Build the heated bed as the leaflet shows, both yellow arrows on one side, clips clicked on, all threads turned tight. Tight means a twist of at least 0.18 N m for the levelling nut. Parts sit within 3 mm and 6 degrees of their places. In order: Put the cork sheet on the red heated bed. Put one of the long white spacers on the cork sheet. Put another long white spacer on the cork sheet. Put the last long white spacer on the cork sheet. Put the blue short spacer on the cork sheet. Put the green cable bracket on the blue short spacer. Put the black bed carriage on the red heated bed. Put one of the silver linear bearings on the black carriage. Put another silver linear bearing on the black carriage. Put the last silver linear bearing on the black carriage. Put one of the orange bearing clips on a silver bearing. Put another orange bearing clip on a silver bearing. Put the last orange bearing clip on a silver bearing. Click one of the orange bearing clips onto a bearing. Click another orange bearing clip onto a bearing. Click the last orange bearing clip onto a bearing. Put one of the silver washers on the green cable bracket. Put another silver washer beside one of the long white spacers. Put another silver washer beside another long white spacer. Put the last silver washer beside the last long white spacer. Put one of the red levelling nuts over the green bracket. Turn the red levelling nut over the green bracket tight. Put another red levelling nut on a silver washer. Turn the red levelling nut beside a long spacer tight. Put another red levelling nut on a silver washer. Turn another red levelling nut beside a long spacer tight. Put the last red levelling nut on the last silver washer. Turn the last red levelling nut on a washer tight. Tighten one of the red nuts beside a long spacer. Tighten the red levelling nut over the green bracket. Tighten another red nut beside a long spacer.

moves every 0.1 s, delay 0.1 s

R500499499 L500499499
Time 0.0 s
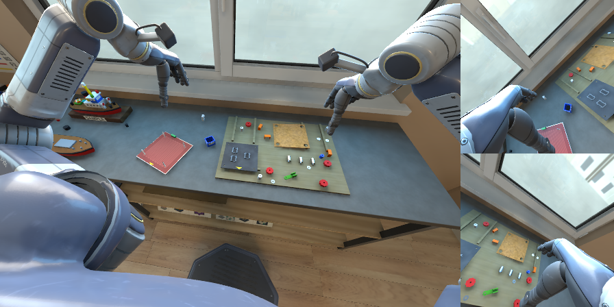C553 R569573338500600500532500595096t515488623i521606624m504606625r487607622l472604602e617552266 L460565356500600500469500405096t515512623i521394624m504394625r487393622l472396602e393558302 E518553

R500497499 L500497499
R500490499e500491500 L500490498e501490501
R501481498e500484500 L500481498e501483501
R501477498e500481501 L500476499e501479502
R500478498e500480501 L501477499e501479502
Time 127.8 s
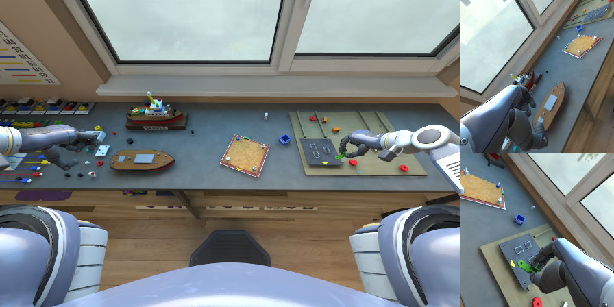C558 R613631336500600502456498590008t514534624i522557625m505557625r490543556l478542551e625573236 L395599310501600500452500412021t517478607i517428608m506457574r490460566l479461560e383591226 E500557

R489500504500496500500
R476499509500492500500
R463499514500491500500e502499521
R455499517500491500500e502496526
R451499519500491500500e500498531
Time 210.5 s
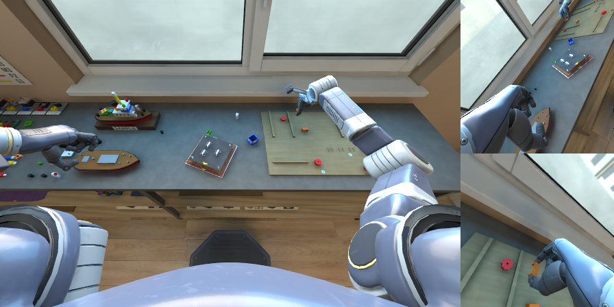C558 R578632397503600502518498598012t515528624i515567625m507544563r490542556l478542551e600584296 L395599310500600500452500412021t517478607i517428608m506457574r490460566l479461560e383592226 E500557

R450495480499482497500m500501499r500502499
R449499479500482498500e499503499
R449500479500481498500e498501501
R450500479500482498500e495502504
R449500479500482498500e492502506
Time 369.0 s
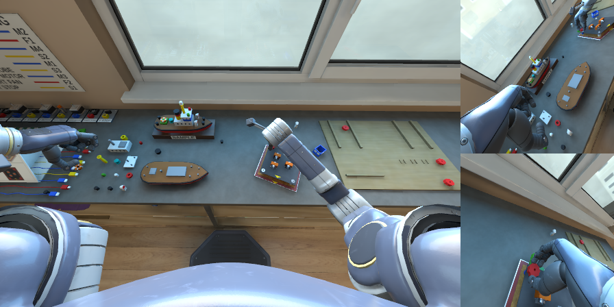C558 R546644354499600501569500572023t515527624i524565625m506566624r490543556l478542551e580615282 L395599310500600500452500412021t517478607i517428608m506457574r490460566l479461560e384592226 E500557

R502497499499511499500t499500500i500501501m500501501
R502496499499502499500t500499500i500503500m500503500
R501496499500492500500t500498500i500504500m500504500
R501498499500471500500t500497500i500505500m500504500e520501483
R501500499499453500500i500504500m500502500r500499502l500499502
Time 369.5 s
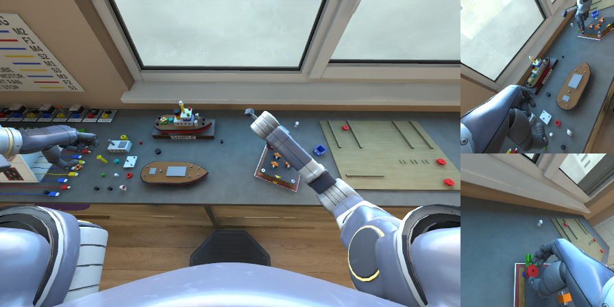C558 R547642354500600501574500567029t514525625i524568626m506569625r490542556l478542551e582615281 L395599310501600500452500412021t517478607i517428608m506457574r490460566l479461560e384592226 E500557

R501500499499445500500t501498500r500499504l500499503e535498466
R500500499500444500500l501497504
R500499499500444500500r500499506l501499505e536484478
R500499499500445501500
R501500499500448501500r500500504l500500503
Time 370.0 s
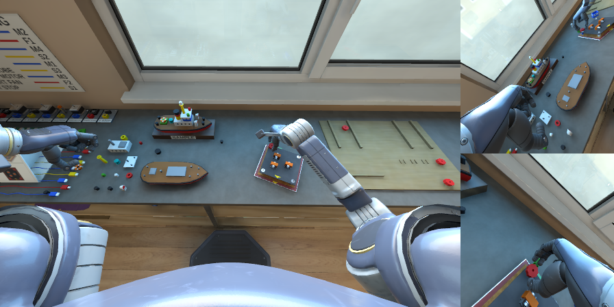C558 R546643354501600499482501598033t515522625i524572626m506571625r490540562l479539556e600609269 L395599310501600500452500412021t517478607i517428608m506457574r490460566l479461560e384592226 E500557

R502500499500451501500m500501501r500500502
R502499499500452501500r500500502l500500502
R500499500500451501500
R500498500500450501500
R500498500500447501500
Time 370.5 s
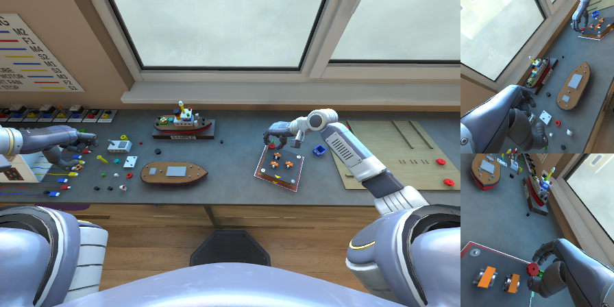C558 R547643353501600500410501544034t515522625i524572626m506572626r490540566l478539559e606597279 L395599310500600500452500412021t517478607i517428608m506457574r490460566l479461560e384592226 E500557

R500499500500445501500e481477546
R499499500500444500500
R500499499501444500500
R500499499500445500500t500502500i500499500m500498500e462475543
R500501499500459500500t500506500i500494500m500494500
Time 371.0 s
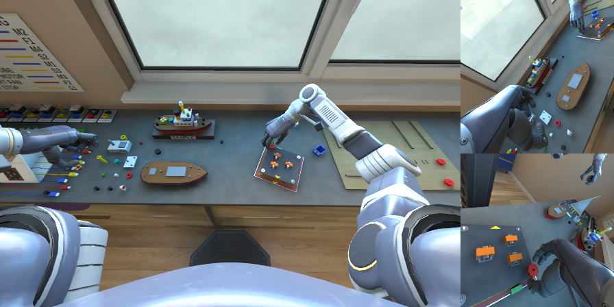C558 R547643353500600500416500445034t515522625i524572626m506572626r490540566l478539560e591585302 L395600310500600500452500412021t517478607i517428608m506457574r490460566l479461560e384592226 E500557

R500503499500480500500
R502504498t500502500i500499500m500498500
R502502499500501500500t501506498i499498499m500497498r500500499l501500499
R502502499500516500500t501509498i499497499m500496498r500500497l501500497
R501501499500538500500t501510498i499496499m500495498e528515474
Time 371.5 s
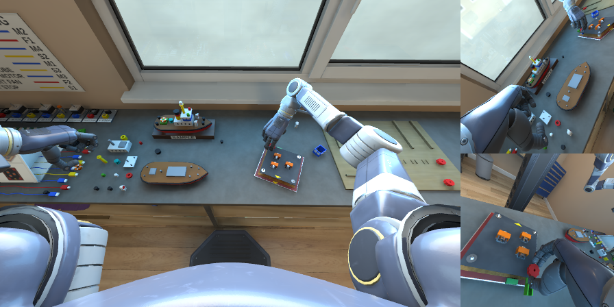C558 R547644354500600500432500427024t515528624i524567625m506567625r490540565l479539559e588584304 L395599310500600500452500412021t517478607i517428608m506457574r490460566l479461560e384592226 E500557

R501500499501551500500t501507499r500500497
R501500499501555500500t502508498i500496499r500500497l500500498e535523455
R501500499500556500500t502509498m500494499l500500498
R501500499500556500500t502510497i499495499m500494498r500500497l501501498
R501501499500554501500t502509498r500500497l501501498
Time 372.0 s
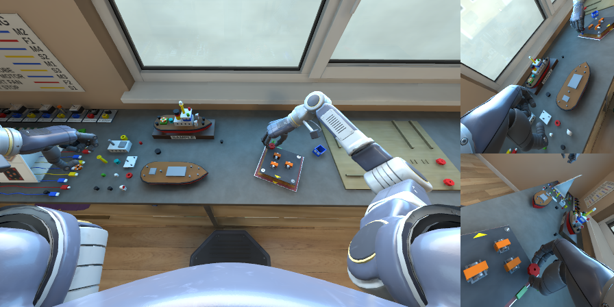C558 R547644354501600500400501504023t514529624i524566625m506567625r490540561l479540555e603593286 L395599310501600500452500412021t517478607i517428608m506457574r490460566l479461560e384592226 E500557

R501501499501551501500l500501498e501526463
R500500499500549500500r500501497l500500498
R500500500500548500500
R501500500500549500500l500501498
R501500500501551500500
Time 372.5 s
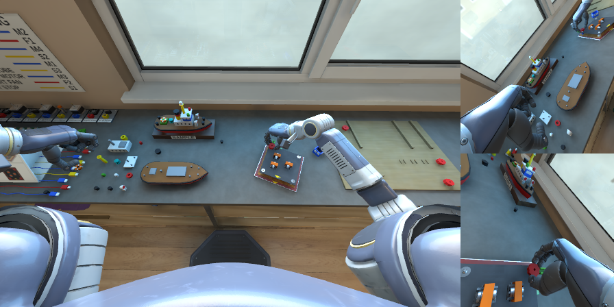C558 R546644353500600500445501584022t515528624i524566625m506566625r490541557l479540552e604606269 L395599310500600500452500412021t517478607i517428608m506457574r490460566l479461560e384592226 E500557

R501500500501554500500r499501499
R502500500500556500500
R502500500500556499500e465509529
R502500500500556499500m500496499r500502499
R502500500500553499500t501508498i500497499m500497499r500501500e467495538
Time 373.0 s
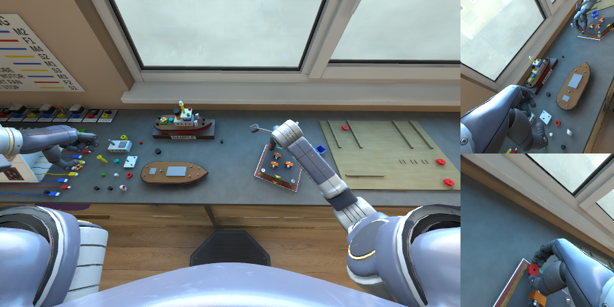C558 R546644354499600500541500591022t515528624i524566625m506565625r490541556l478542551e587617273 L395599310500600500452500412021t517478607i517428608m506457574r490460566l479461560e384592226 E500557

R502499500500534499500t500503500i500499500m500499500
R502498500500514499500t500499500i500501500m500501500r500499500
R502497500t501498500i500503500m500502500r500499500
R501496499499495500500t501498500i500504500m500504500
R501498499499475500500t501498500i500504500m500504500
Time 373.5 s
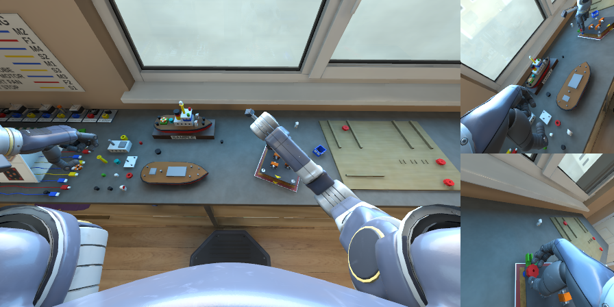C558 R547643354500600501581499558026t514525625i524566625m506566625r490542556l478542551e577616284 L395600310500600500452500412021t517478607i517428608m506457574r490460566l479461560e384592226 E500557

R501500499500455500500t500497500m500503500r500499502l500499501e529504471
R501499499500446500500m500502500r500501504l501497503
R501499498500444500500i500501500r500500505l500498505e533495469
R500500499500444500500r500499503l500499503
R501500499500445500500r500497504l500500502
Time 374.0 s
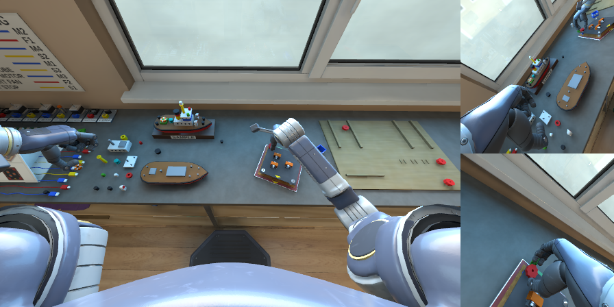C558 R547642354501600500507500600033t514523625i524571625m506571625r490541560l478539555e594614269 L395599310501600500452500412021t517478607i517428608m506457574r490460566l479461560e384592226 E500557

R501500499500446501500r500498503l500501503e532473499
R501499499500448501500r500500502
R502499500500450501500r500500502
R501499500500450501500r500501502l501500501
R501498500500448501500
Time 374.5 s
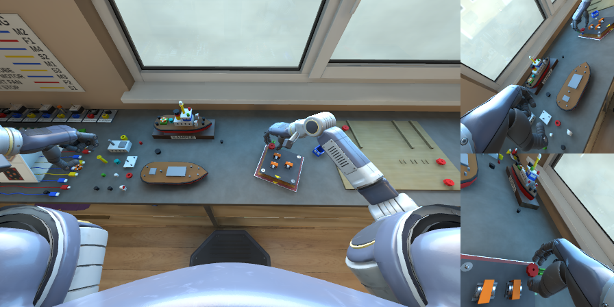C558 R547643353501600500427501568033t514522625i524571625m506571625r490539564l478540558e605603271 L395599310500600500452500412021t517478607i517428608m506457574r490460566l479461560e383592226 E500557

R500498500500446501500
R499499500500445501500l500499501
R499499500500444500500e474474549
R500499499501444500500
R501499499500445500500
